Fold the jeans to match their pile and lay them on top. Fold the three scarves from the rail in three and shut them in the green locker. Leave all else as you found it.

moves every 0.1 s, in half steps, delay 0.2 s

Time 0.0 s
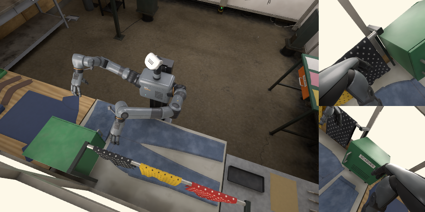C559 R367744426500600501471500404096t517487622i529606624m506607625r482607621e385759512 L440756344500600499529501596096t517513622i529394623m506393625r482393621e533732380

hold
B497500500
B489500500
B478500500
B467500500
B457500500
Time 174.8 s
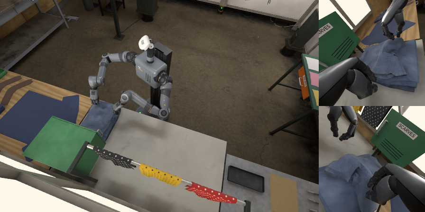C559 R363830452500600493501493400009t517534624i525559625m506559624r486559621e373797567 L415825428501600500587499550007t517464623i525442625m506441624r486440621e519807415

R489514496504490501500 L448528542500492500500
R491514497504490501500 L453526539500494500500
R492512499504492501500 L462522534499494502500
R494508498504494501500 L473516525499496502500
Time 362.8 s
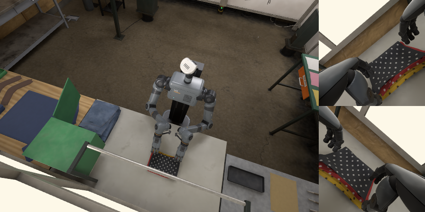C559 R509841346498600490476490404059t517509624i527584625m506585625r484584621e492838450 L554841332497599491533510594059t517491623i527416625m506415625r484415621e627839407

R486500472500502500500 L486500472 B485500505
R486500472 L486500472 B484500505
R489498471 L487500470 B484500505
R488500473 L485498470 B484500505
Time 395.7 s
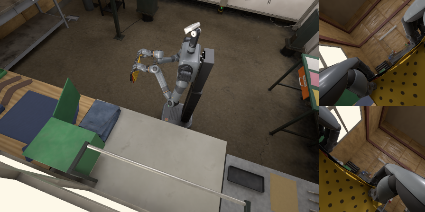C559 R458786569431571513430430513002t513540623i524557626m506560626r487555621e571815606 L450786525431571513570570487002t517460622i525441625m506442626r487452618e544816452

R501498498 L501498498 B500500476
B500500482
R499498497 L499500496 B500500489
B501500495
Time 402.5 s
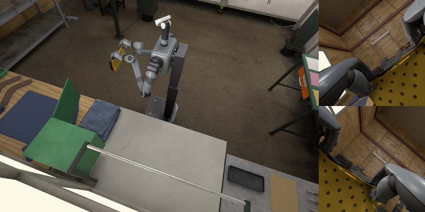C559 R407786602433571521432430521002t513540623i524557626m506560626r487555621e523815625 L393786559433571522568570479002t517460622i525441625m506442626r487452618e478816475

B505500500
B506500500
B508500500
B509500500
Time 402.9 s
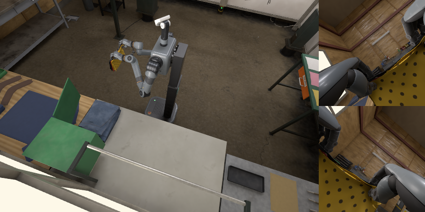C559 R406786603433571521432430521002t513540623i524557626m506560626r487555621e522815626 L392786560433571522568570479002t517460622i525441625m506442626r487452618e476816476

B509500500
B509500500
B509500500
B510500500
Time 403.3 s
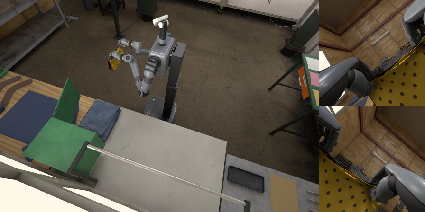C559 R402786604433571521432430521002t513540623i524557626m506560626r487555621e518815627 L388786561433571522568570478002t517460622i525441625m506442626r487452618e473816477

B511500500
B510500500
B510500500
B510500500
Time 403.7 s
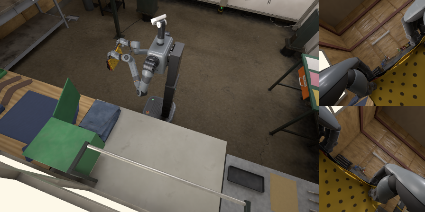C559 R398786605433571521432430521002t513540623i524557626m506560626r487555621e514815628 L385786562433571522568570479002t517460622i525441625m506442626r487452618e468816478

B509500500
B508500500
B508500500
B507500500
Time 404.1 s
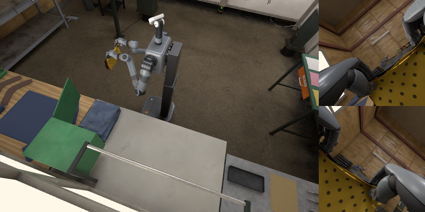C559 R394786607433571521432430521002t513540623i524557626m506560626r487555621e510815629 L380786563433571522568570478002t517460622i525441625m506442626r487452618e464816479

B506500500
B504500500
B503500500
hold
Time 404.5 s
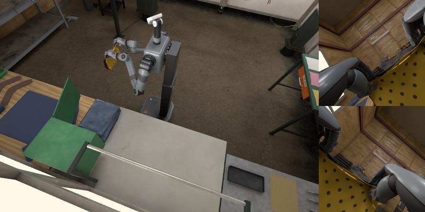C559 R391786607433571521432430521002t513540623i524557626m506560626r487555621e507815630 L377786564433571522568570478002t517460622i525441625m506442626r487452618e461816480

B502500500
B510500500
B524500499
B539500499
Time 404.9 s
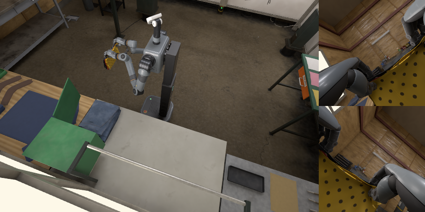C559 R390786608433571521432430521002t513540623i524557626m506560626r487555621e506815631 L376786565433571522568570478002t517460622i525441625m506442626r487452618e460816481

B548500499
B550500500
B544500500
B532500500
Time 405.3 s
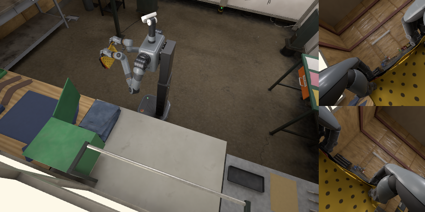C559 R376786612433571521432430521002t513540623i524557626m506560626r487555621e492815635 L362786569433571522568570478002t517460622i525441625m506442626r487452618e446816485

B516500500
hold
hold
hold
